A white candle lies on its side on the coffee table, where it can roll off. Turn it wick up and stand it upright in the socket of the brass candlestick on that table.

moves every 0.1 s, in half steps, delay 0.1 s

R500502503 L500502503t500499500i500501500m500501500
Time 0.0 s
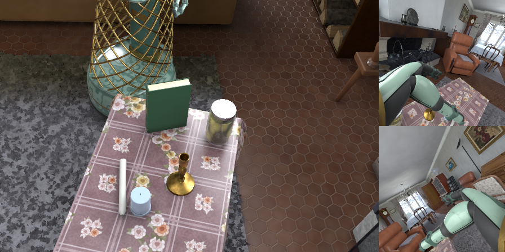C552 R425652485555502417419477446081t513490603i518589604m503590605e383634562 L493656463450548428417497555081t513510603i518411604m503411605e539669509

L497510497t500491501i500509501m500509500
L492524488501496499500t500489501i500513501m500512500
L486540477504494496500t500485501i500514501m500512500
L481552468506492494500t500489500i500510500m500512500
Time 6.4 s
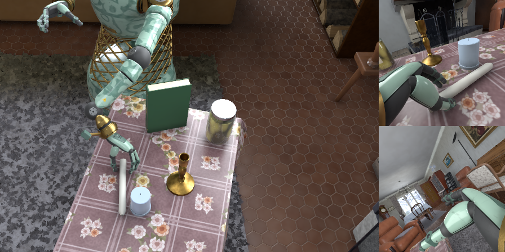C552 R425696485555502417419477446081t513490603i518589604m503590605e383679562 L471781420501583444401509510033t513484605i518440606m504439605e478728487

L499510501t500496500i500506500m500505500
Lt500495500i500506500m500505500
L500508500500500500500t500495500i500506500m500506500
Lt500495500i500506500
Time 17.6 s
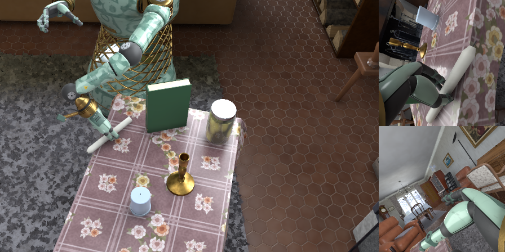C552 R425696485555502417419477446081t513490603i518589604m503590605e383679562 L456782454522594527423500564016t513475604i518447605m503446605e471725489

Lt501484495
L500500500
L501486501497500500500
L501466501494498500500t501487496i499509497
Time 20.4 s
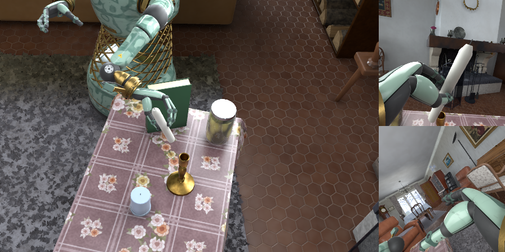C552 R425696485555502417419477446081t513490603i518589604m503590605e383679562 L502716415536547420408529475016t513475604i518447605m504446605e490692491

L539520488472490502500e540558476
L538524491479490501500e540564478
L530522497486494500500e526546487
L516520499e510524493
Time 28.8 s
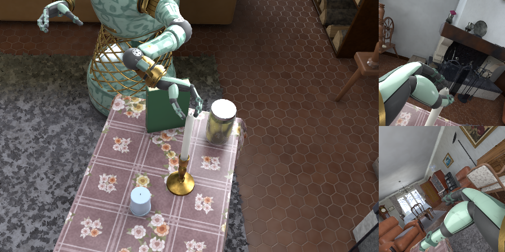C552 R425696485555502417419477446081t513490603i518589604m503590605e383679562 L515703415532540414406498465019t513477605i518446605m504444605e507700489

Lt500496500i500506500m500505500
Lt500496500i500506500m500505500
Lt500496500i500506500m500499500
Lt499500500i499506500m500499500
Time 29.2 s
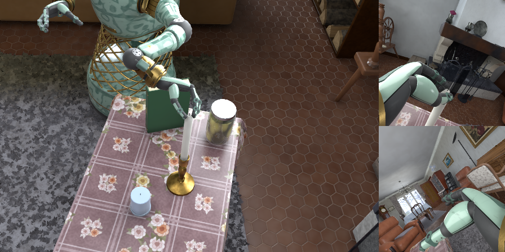C552 R425696485555502417419477446081t513490603i518589604m503590605e383679562 L515703415532540414406498465011t513473605i518452606m503448606e507700489

Li499506500
Lt500493498i499504498m500504499
Lt501488496i500506496m500506498
Lt501487496i500505497
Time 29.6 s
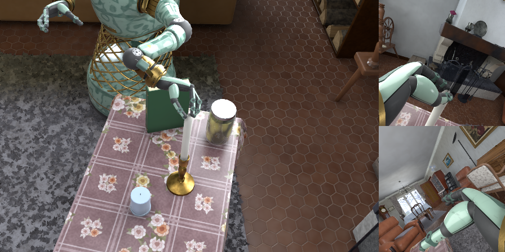C552 R425696485555502417419477446081t513490603i518589604m503590605e383679562 L515703415532540414406498465008t513473604i518455605m503449605e507700489

Lt501487496i500506497
Lt501486495i499507497m500505498
Lt501485495i499508497m500506498
Lt502484494m500508497
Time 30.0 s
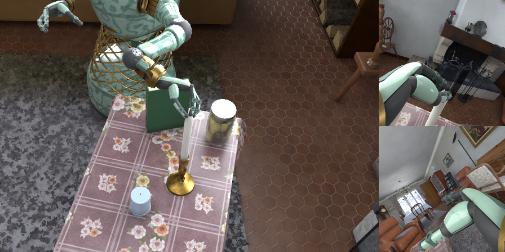C552 R425696485555502417419477446081t513490603i518589604m503590605e383679562 L515703415532540414406499465005t513470604i518458604m503448605e507700489

Lt502482493i499507497m501509496
Lt502481492i499508496m501510496
hold
Lm500511496
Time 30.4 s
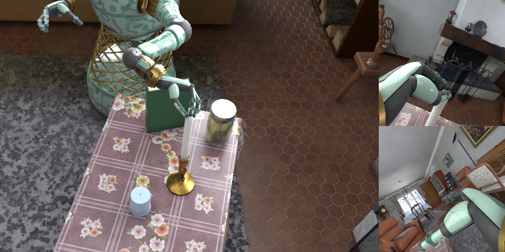C552 R425696485555502417419477446081t513490603i518589604m503590605e383679562 L515703415532540414406499465004t513469604i518458604m504448605e507700489

hold
hold
hold
L499508501
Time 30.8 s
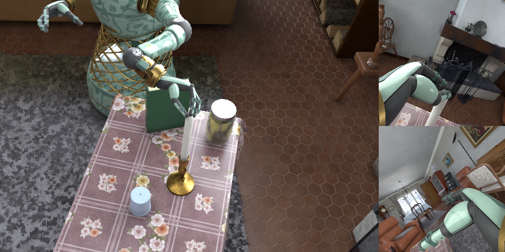C552 R425696485555502417419477446081t513490603i518589604m503590605e383679562 L515703415532540414406499465003t513469604i518459604m503448606e507700489

L500512500
L500516497m501512495
L502520496
L502524496
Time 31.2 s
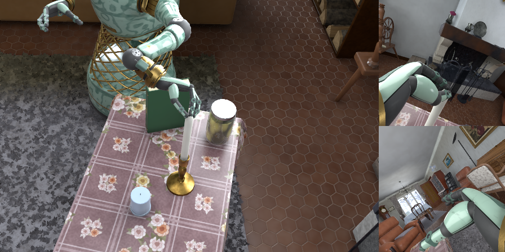C552 R425696485555502417419477446081t513490603i518589604m503590605e383679561 L515703415532539414406499465003t513469604i518458604m504447606e507700489

L502524496
L503524497
L501524499
L501524499
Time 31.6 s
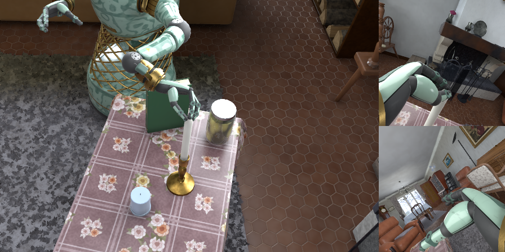C552 R425696485555502417419477446081t513490603i518589604m503590605e383679561 L515706415532539414406499465003t514469604i518458604m504447606e507701489

L504524499
L504524499t501482493i499507497m500513494
L501524499
L501528499t501481492i498510495m500510496
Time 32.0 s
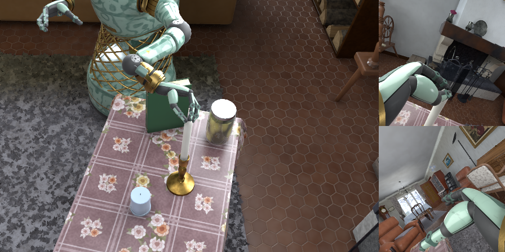C552 R425696486555501417419477446081t513490603i518589604m503590605e383679561 L515707415532538413406499465003t514468604i519458604m504447605e507702489

L503530497
L504506496501500501500
hold
hold
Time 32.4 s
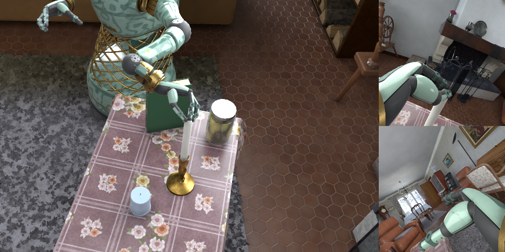C552 R425697485555502417419477446081t513490603i518589604m503590605e383679561 L515707414532538413406499465003t514468604i518458604m504447605e507702489

R500500503
L501510501501500501500
hold
Lt501490496i499506497m500506498
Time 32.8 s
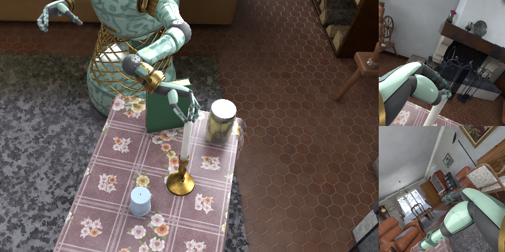C552 R425696485555502417419477446081t513490603i518589604m503590605e383679562 L515707414532538413406499465003t514468604i518458604m504447605e507702489

L500510503500500500500t500499500i500501500m500501500
L500510503497500500500t500501500i500499500m500499500
Lt500503500i500497500m500497500
L500508506t500503500i500496500m500496500
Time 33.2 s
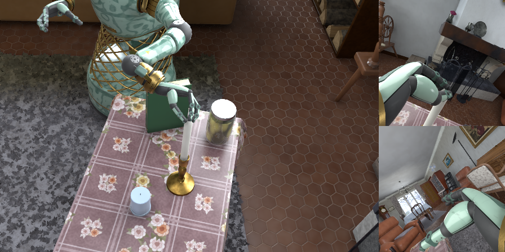C552 R425696485555502417419477446081t513490603i518589604m503590605e383679562 L514707415532537413406499465007t514470604i519457604m504445606e508702489

L497506517t499507500i501488501m500493500
L492502527t499516500i500476500m500485499
L489494538t499523500i499468499m499478499
L485482545t499522500i498463496m499473497
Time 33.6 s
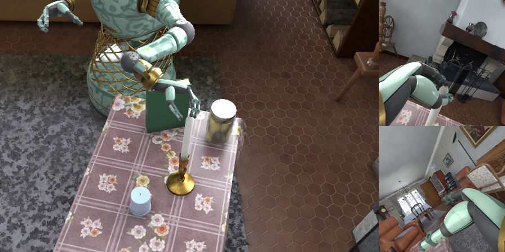C552 R425696485555502417419477446081t513490603i518589604m503590605e383679562 L513707419532537413406499465037t513483604i519438605m504430605e511701490

L483468546i497469495m499481498
L485462542t500508500i499493500m500497500e500462514
L488468534i500507503m500508501e494454517
L494478522i501512504e491462514
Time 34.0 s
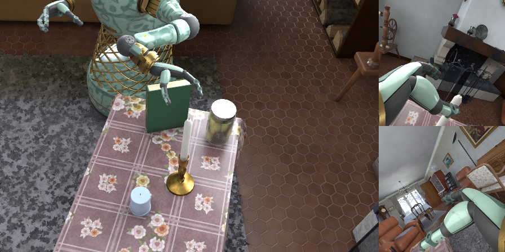C552 R425696485555502417419477446081t513490603i518589604m503590605e383678562 L510699428532537413406499465070t513498604i517415603m503417604e513695493

L497490511m500506501
hold
L500502503
hold
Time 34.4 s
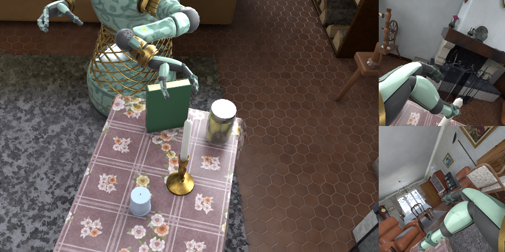C552 R425696485555502417419477446081t513490603i518589604m503590605e383679562 L509698429532537413406499465064t513499604i518423605m504423605e512693494

hold
hold
hold
hold
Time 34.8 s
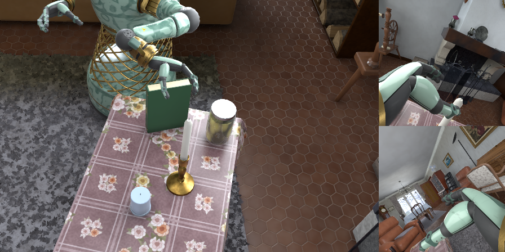C552 R425696485555502417419477446081t513490603i518589604m503590605e383679562 L509698429532537413406499465064t513499604i518423605m504423605e513693494

hold
hold
hold
hold
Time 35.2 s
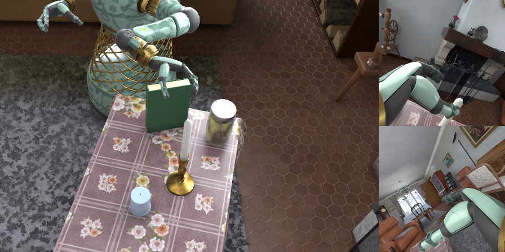C552 R425696485555502417419477446081t513490603i518589604m503590605e383679562 L509698429532537413406499465064t513499604i518423605m504423605e513693494

hold
hold
hold
hold
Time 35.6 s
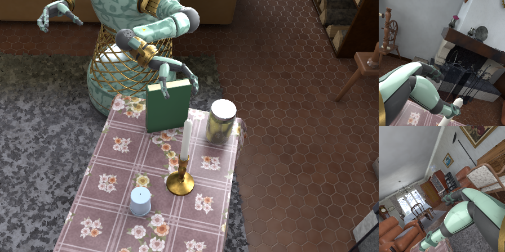C552 R425696485555502417419477446081t513490603i518589604m503590605e383679562 L509698429532537413406499465064t513499604i518423605m504423605e513693494

done
